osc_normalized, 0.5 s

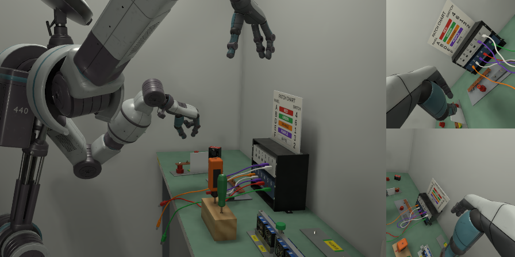R 501 -334 1456, 0 0 -100, 100 0 0, 119, tips 21 -14 152, 30 130 154, 6 130 155. L 618 96 1120, 35 32 -88, -89 40 -21, 7, tips 21 -39 153, 24 -77 155, 8 -55 93. Base. Camera -411 -1204 1470, 62 76 -19, 78 -63 2

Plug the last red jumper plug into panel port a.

[0.000, 0.000, 0.000, 0.000, 0.000, 0.000, -1.00, 0.000, 0.000, 0.000, 0.000, 0.000, 0.000, 0.000, 0.000, 0.000, 0.000, 0.000, 0.000, 0.000, 0.000, 0.000, 0.89, 0.000, 0.000, 0.000, 0.000, 0.000, 0.000, 0.000, 0.000, 0.000, -0.383, -0.507, 0.117]
